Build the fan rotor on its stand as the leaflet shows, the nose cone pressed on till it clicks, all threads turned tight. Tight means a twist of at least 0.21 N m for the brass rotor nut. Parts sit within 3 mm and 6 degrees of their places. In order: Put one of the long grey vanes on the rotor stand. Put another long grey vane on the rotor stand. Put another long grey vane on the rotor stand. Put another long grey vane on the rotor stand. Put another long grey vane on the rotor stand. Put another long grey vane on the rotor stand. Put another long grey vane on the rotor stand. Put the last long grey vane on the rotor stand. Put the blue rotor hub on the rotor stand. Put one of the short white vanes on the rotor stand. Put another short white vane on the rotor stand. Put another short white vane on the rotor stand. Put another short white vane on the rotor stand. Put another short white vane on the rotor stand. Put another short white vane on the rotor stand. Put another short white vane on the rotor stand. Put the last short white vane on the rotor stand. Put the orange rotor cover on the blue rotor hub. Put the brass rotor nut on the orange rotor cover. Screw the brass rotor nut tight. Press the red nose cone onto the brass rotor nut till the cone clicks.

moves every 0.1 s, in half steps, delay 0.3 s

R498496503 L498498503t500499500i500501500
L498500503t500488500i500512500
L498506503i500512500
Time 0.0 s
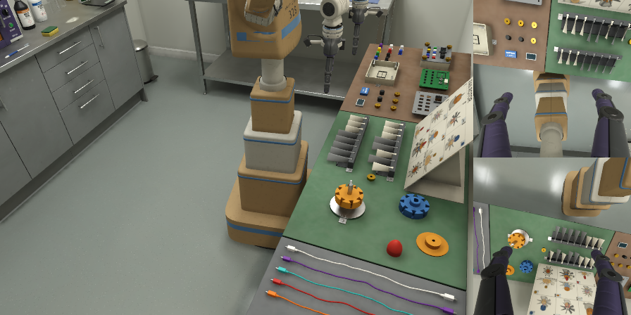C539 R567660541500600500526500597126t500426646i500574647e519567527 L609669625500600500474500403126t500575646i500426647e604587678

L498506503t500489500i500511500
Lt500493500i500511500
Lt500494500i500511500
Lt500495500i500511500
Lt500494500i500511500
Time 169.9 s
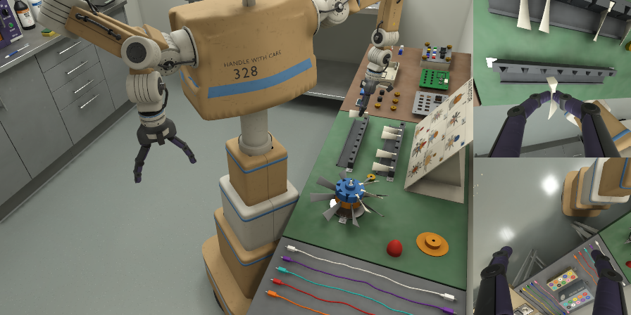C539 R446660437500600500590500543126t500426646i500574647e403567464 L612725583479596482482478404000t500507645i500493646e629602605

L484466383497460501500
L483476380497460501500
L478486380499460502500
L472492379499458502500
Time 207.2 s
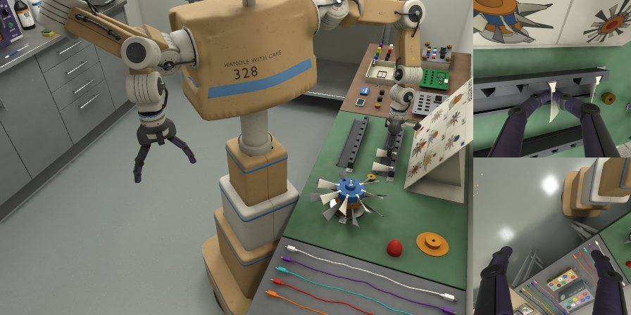C539 R446660437500600500590500543126t500426646i500574647e403567464 L633747546491597479460477411000t500508645i500493646e637628584

L472450480500510500500
L457454466499516502500
L441460455499524502500
L427468442501530503500
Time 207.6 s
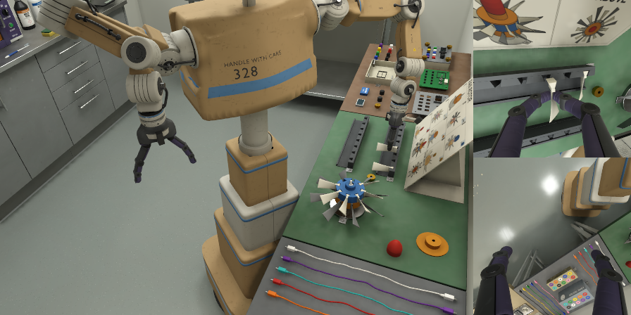C539 R446660437500600500590500543126t500426646i500574647e403567464 L631739545491597479458477412000t500508645i500493646e637623589

L415474431501534503500
L408476427499536502500
L403476427499538502500
L403476424499538502500e503530389
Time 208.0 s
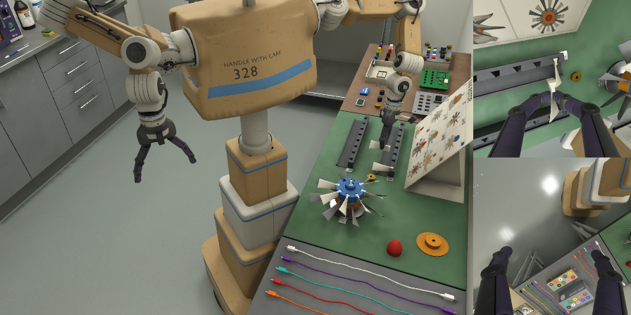C539 R446660437500600500590500543126t500426646i500574647e403567464 L619731535487597481444477420000t500508645i500493646e638623586

L404478425499538502500
L408480427501536503500
L414486433501534503500
L429492446499528502500
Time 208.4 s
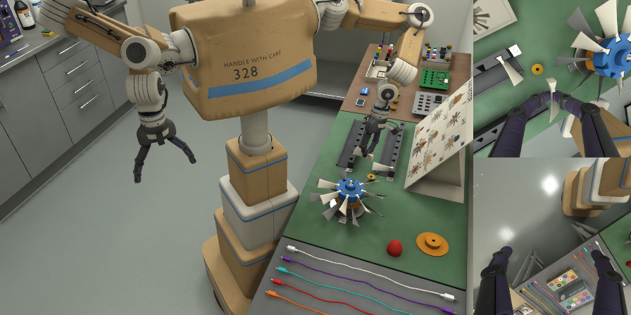C539 R445660437500600500590500543126t500426646i500574647e403567464 L599726519481597485425475439000t500508645i500493646e640630568

L445500460499520502500
L463506472500514500500
L477508484500510500500
L488510493
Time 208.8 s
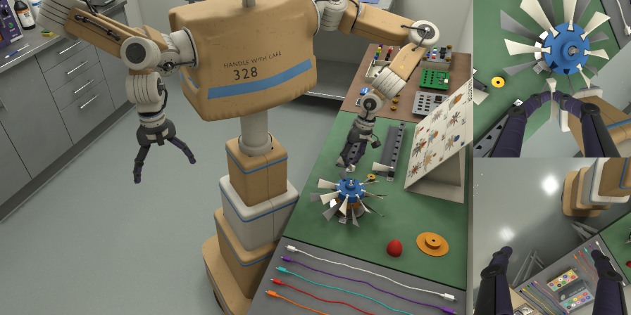C539 R445660437500600500590500543126t500426646i500574647e402567464 L580723503476597491411474461000t500508645i500493646e634635540

L497508498
L499504502
hold
hold
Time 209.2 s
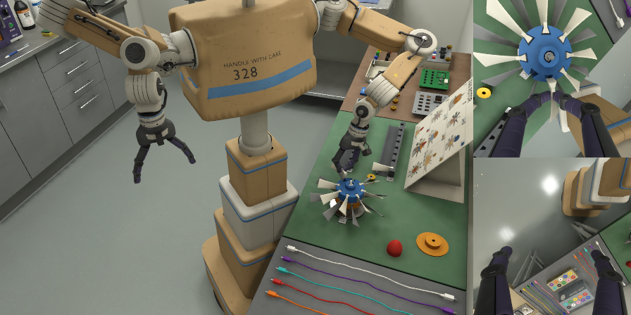C539 R445660437500600500590500543126t500426646i500574647e402567464 L575726499476597492409474466000t500508645i500493646e631637536

hold
hold
L501498503
L502498504
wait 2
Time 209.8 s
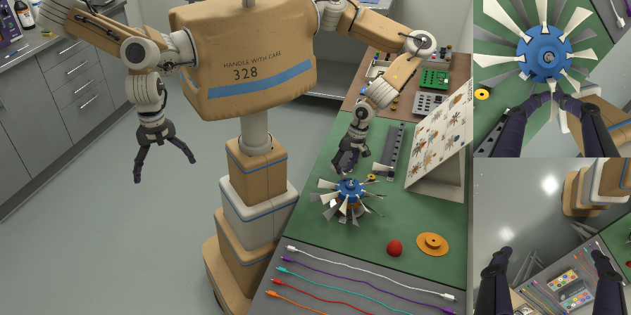C539 R445660437500600500590500543126t500426646i500574647e402567464 L575726499475597492409474466000t500508645i500493646e631637536

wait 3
L501498503
hold
hold
L499498502500502500500
L499500502499506497500
L499502502498508495500
L499506502
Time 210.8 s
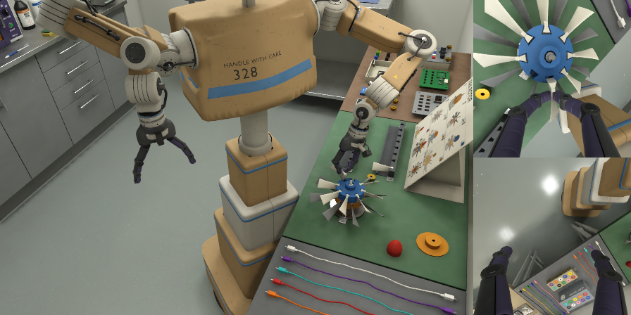C539 R445660437500600500590500543126t500426646i500574647e402567464 L576726499475597492409474466000t500508645i500493646e631637536

L499508502499502497500
L501510503
L502510501
L502508501
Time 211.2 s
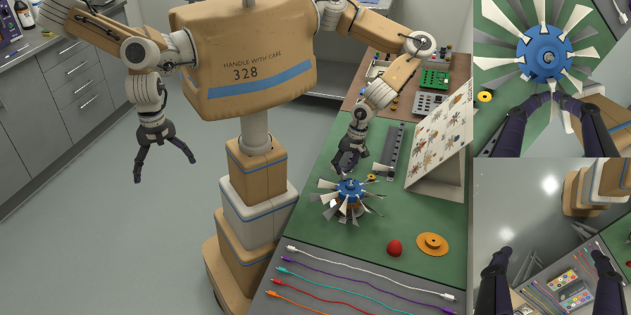C539 R445660437500600500590500543126t500426646i500574647e402567464 L576727499478597493408476470000t500508645i500493646e630638535

L500508500
L500508500
L501508503
L501510503
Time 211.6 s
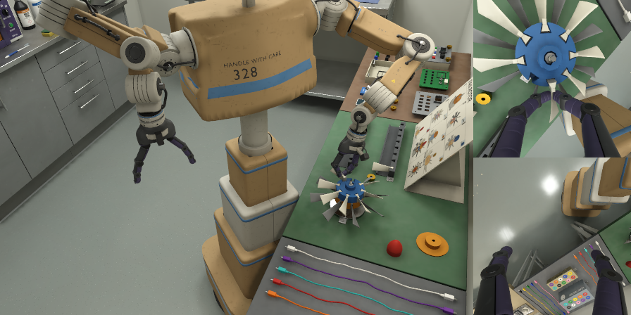C539 R445660437500600500590500543126t500426646i500574647e402567464 L576730499478597493407477471000t500508645i500493646e630640535

L501510503
L499508502
L499506502
hold
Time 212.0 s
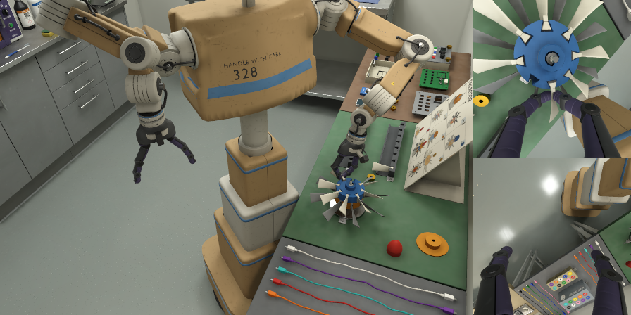C539 R445660437500600500590500543126t500426646i500574647e402567464 L576732499478597493407477470000t500508645i500493646e629641535

L502500501
hold
hold
L501498503
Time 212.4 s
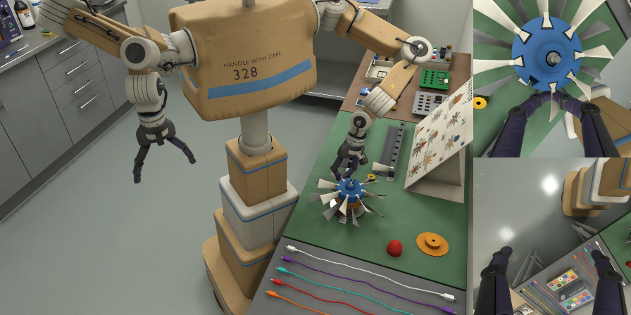C539 R445660437500600500590500543126t500426646i500574647e402567464 L576734499478597493407477471000t500508645i500493646e629642535

hold
hold
hold
hold
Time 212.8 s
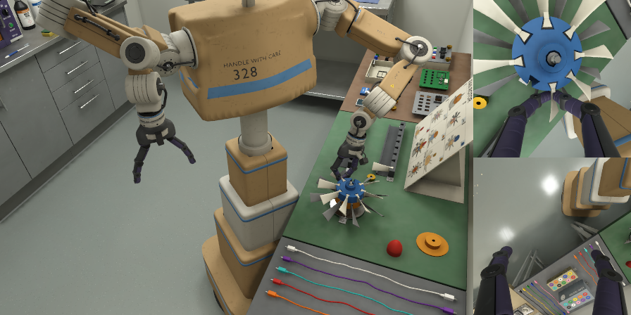C539 R445660437500600500590500543126t500426646i500574647e402567464 L576734499478597493407477471000t500508645i500493646e629641535

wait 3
Lt500484492i500526485
Lt500495498i500508497
Lt500501500i500499500
Lt500503500i500497500
Lt500505500i500494500
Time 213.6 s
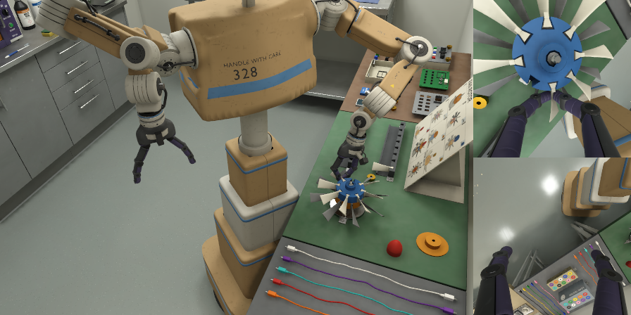C539 R445660437500600500590500543126t500426646i500574647e402567464 L576734499478597493407477471000t500509645i500493646e629641535

Lt500506500i500493500
Lt500505500
Lt500502500i500497500
L499496502
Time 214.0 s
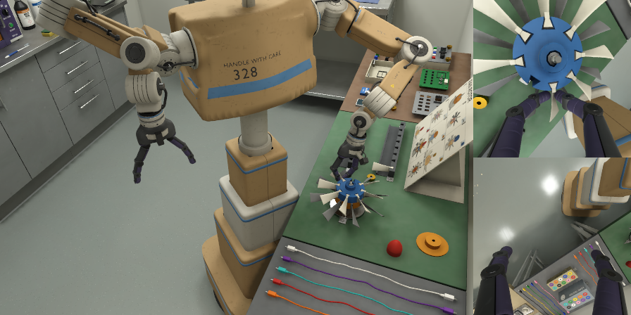C539 R445660437500600500590500543126t500426646i500574647e402567464 L576734499478597493407477470010t500514646i500488647e629642535

L501492503
L503488502
L505476503
L509464505500498500500
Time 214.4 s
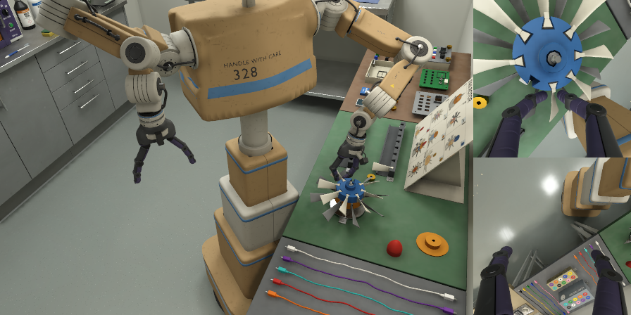C539 R445660437500600500590500543126t500426646i500574647e402567464 L576734499478597493407477471015t500516646i500485647e629641535

L519456511502492501500
L531452518503486502500
L548454529505478503500
L564460536506470501500
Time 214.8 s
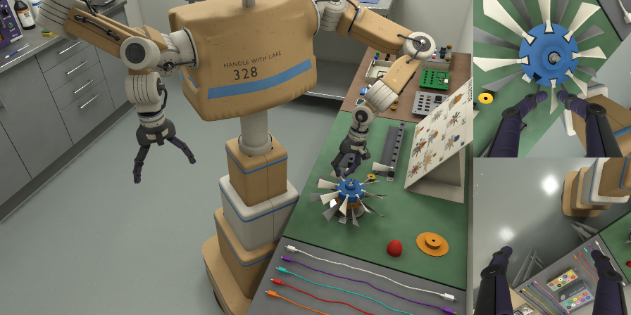C539 R445660437500600500590500543126t500426646i500574647e402567464 L577728500478597492408477469014t500516646i500485647e631639536

L584472547508462502500
L595488556509456505500
L601508562509452508500
L600524559508452507500
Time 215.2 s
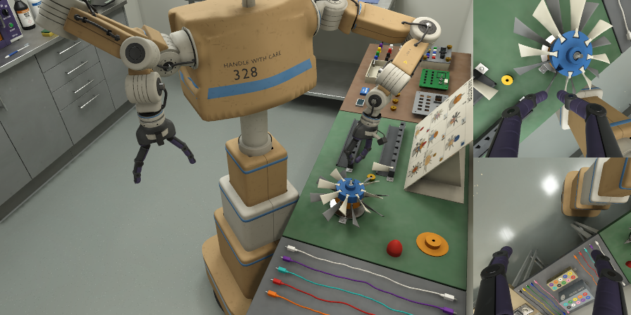C539 R445660437500600500590500543126t500426646i500574647e402567464 L592719508478597492418477448014t500516646i500485647e639630552

L593540555506456506500
L583554549506460506500
L567566540504468505500
L548566529502476504500
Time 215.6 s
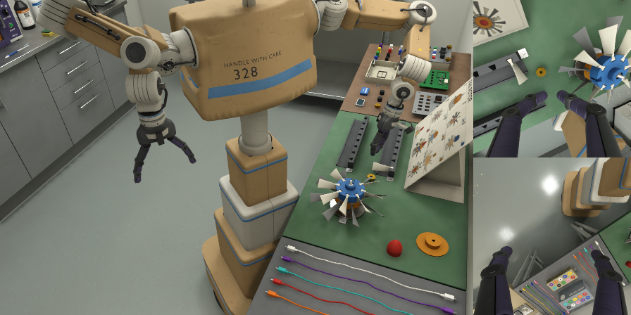C539 R445660437500600500590500543126t500426646i500574647e402567464 L611722519476597490439477424014t500516646i500485647e640626568

L532564520502480501500
L518558513500486500500
L506546506
L496534500501498498500
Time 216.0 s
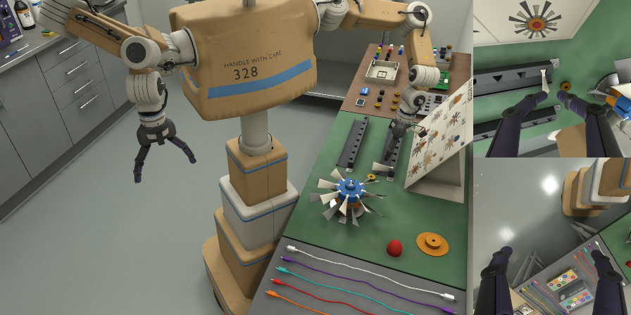C539 R446660437500600500590500543126t500426646i500574647e402567464 L624737526475596487459478412014t500516646i500485647e639629574

L491524500e497514480
L492518498e498510483
L495510497
L497506501
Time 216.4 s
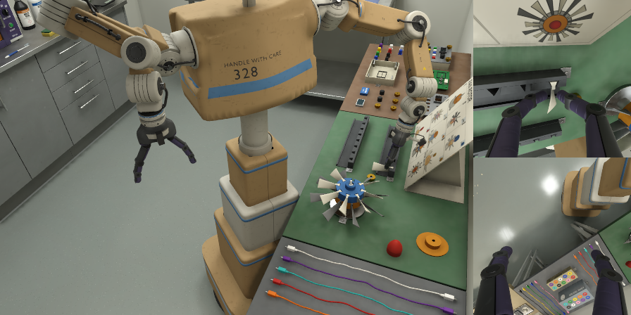C539 R446660437500600500590500543126t500426646i500574647e402567464 L625747527475596487463478410014t500516646i500485647e638635570

hold
hold
hold
hold
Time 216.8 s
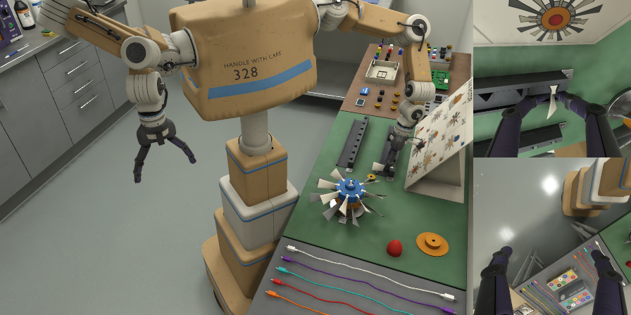C539 R445660437500600500590500543126t500426646i500574647e402567464 L625749527475596487463478410014t500516646i500485647e638637569

hold
L496496500
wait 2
Li500501500
Lt500496500i500505500
hold
Lt500496500i500505500
Lt500496501i500505500
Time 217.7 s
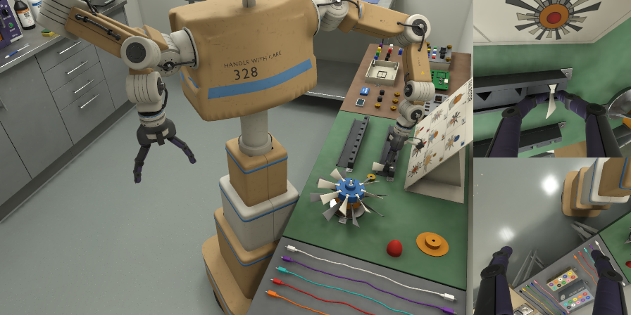C539 R445660437500600500590500543126t500426646i500574647e402567464 L624749526475596487463478410014t500516646i500485647e638637569

Lt500496501i500505500
Lt500496500i500505500
Lt500495497i500509496
Lt500486492i500522487
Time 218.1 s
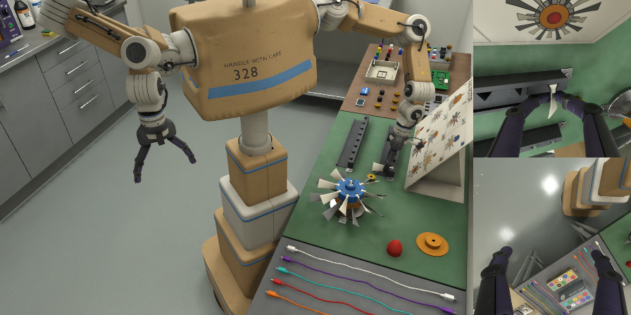C539 R445660437500600500590500543126t500426646i500574647e402567464 L624749526476596487463478410004t500511646i500490647e638637569

Lt500477486i500533477
Lt500476486i500534477
L500494500
L499490502
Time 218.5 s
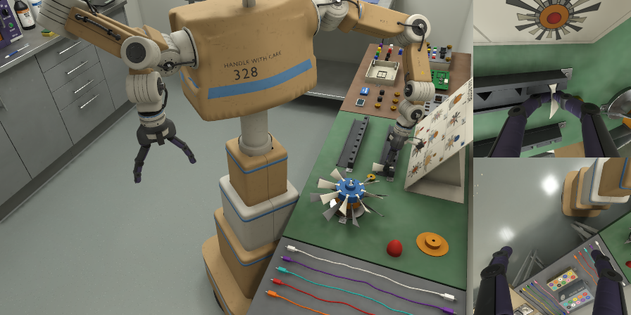C539 R445660437500600500590500543126t500426646i500574647e402567464 L624749526476596487463478410000t500509646i500493647e638637569

L499482502
L499474502
L498462499
L497452498500504500500
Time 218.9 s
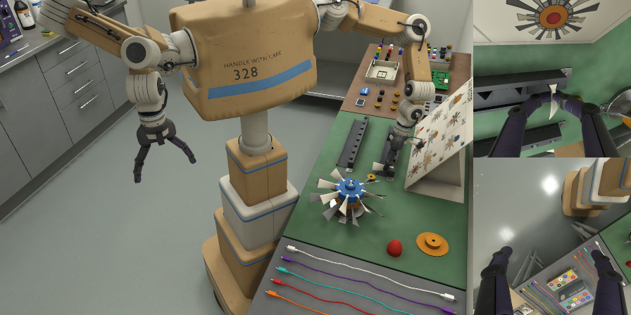C539 R445660437500600500590500543126t500426646i500574647e402567464 L624748526475596487463478410000t500508645i500493646e638635569

L488444493499514502500
L478436485499526502500
L465434476500540500500
L453438464500554500500
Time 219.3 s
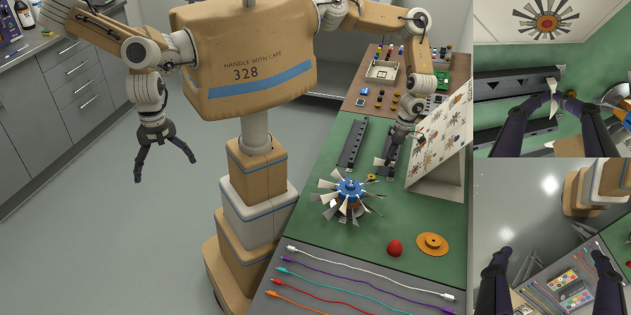C539 R446660437500600500590500543126t500426646i500574647e402567464 L624741526476596487462478410000t500508645i500493646e639632572

L441448455501570503500
L429456446501584503500
L424470443502590501500e482500370
L421482441502592501500
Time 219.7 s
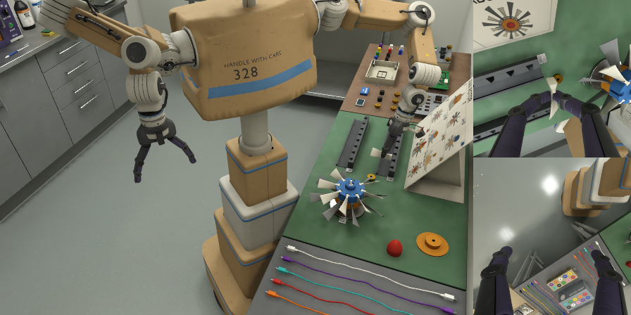C539 R446660437500600500590500543126t500426646i500574647e403567464 L616727520472596495433477429000t500508645i500493646e640628564

L422492442501590503500e451492355
L429502451502580501500e439490369
L442508460502566501500e436486390
L453512469502554501500e437492412
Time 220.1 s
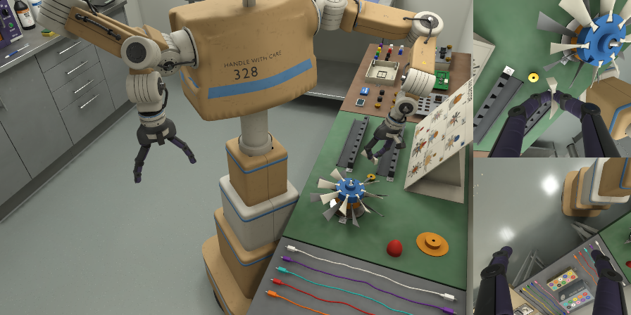C539 R446660437500600500590500543126t500426646i500574647e403567464 L602721509474596513405477479000t500508645i500493646e637628543

L471514479500536500500
L482514487497522501500
L492512498499510502500
L499508502500502500500
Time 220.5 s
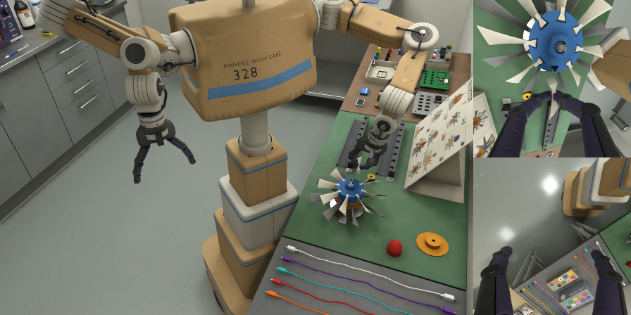C539 R445660437500600500590500543126t500426646i500574647e402567465 L588724499484595526408476531000t500508645i500493646e622626517

L499504502
hold
hold
hold
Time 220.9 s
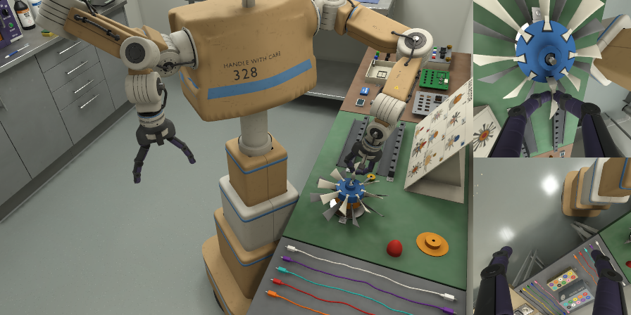C539 R445660437500600500590500543126t500426646i500574647e402567465 L587726498485595527411475538000t500508645i500493646e620627515

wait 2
L502498505
hold
L502498504
hold
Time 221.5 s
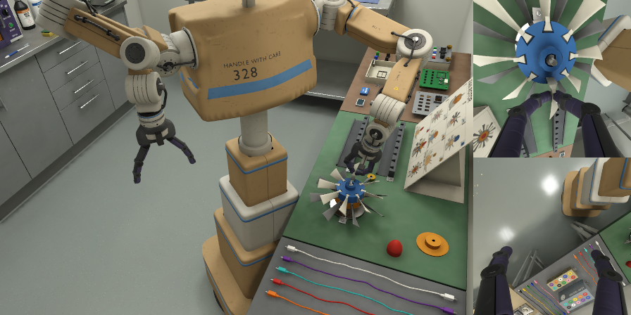C539 R445660437500600500590500543126t500426646i500574647e402567465 L587727498485595527410476537000t500508645i500493646e620627515

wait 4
L500500504499504502500
L502502505498510503500
L503502506498510503500
L502502505
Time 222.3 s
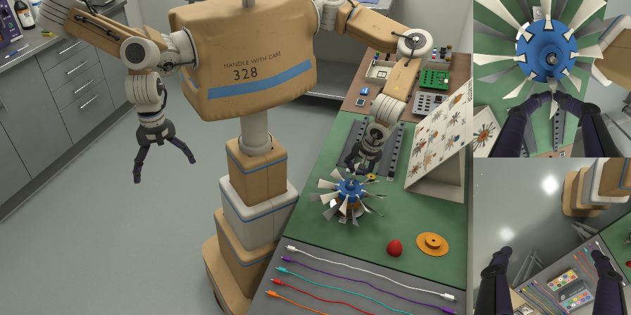C539 R445660437500600500590500543126t500426646i500574647e402567465 L587727498485595527411476538000t500508645i500493646e620627515

L500504504
L501506503
L501508503
L499508502
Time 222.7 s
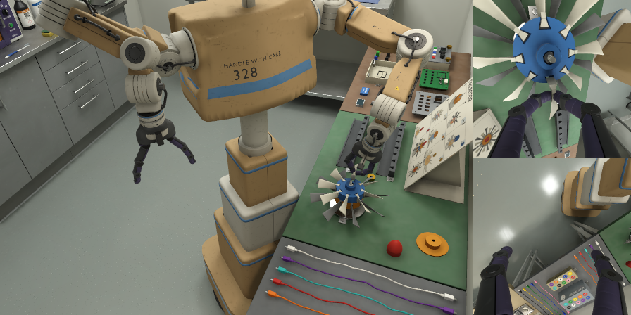C539 R445660437500600500590500543126t500426646i500574647e402567465 L587728498485595527413474542000t500508645i500493646e620628516

L500508500
L499510502
L501510503
L501510503
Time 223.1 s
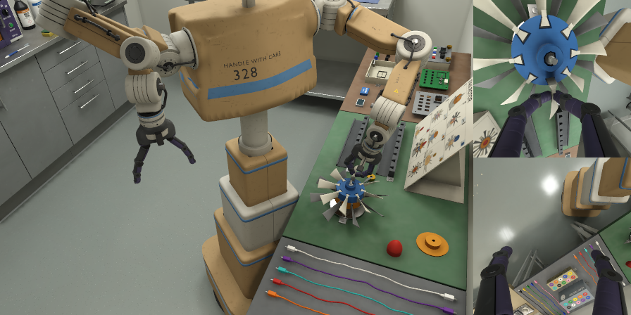C539 R445660437500600500590500543126t500426646i500574647e402567465 L587730498485595527413474542000t500508645i500493646e619629515

L499508502
L499508502
L501508503
L501506503
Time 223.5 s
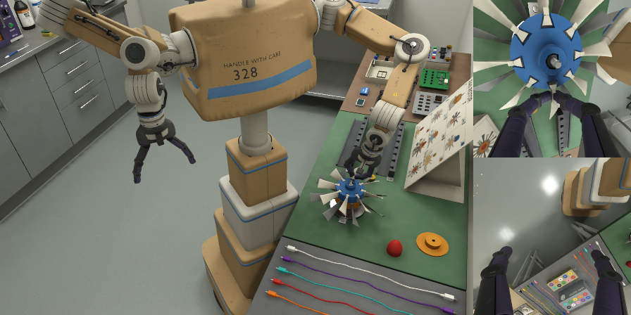C539 R445660437500600500590500543126t500426646i500574647e402567465 L587732498485595527413474542000t500508645i500493646e619631515

hold
hold
Lt500478488i500532479
Lt500489495i500517492
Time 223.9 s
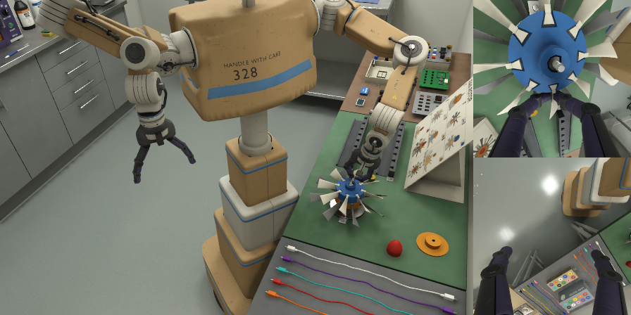C539 R445660437500600500590500543126t500426646i500574647e402567465 L587734498485595527413474542000t500508645i500493646e618632515

Lt500501500i500500501
Lt500502500i500498500
Lt500504500i500496500
Lt500505500i500493499
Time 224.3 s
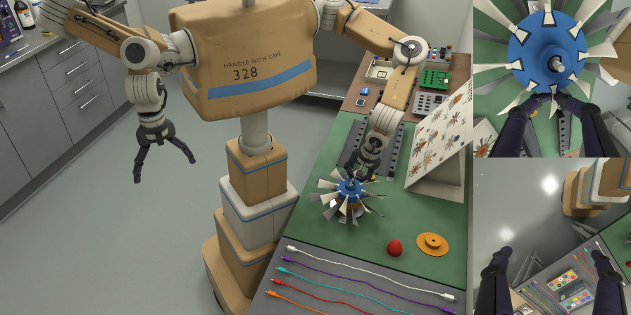C539 R445660437500600500590500543126t500426646i500574647e402567465 L587734498485595527413474542000t500509646i500493647e618632515

Lt500506500i500493500
Lt500503500i500496500
hold
L501496503
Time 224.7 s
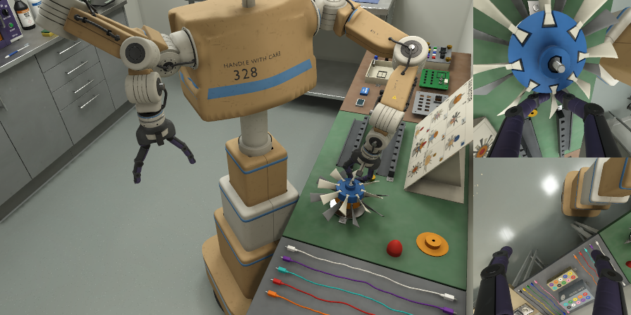C539 R445660437500600500590500543126t500426646i500574647e402567465 L587734498485595527413474542009t500514646i500488646e618632515

L502490501
L504480498
L504468498t500502500i500498500
L503460495t500514500i500486500
L503456495t500521500i500478500
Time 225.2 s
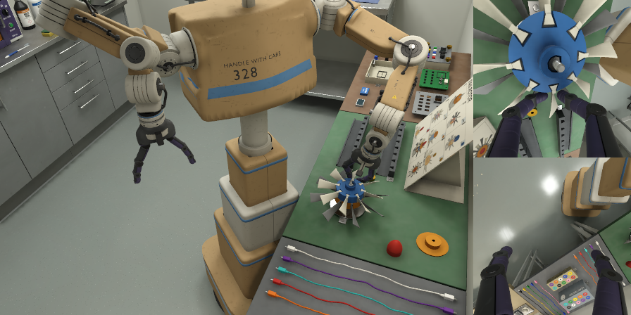C539 R445660437500600500590500543126t500426646i500574647e402567465 L587734498485595527413474542014t500516646i500485646e618632515

L504460498
L504466498
L503474499t500503500
L502486501
